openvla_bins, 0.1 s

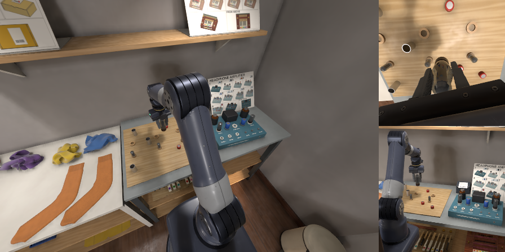R -157 -7 765, -1 70 72, 84 -38 38, 38. Base. Camera 1567, 0 -70 -72

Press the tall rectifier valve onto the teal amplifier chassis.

147 125 128 128 128 128 65 128 128 128
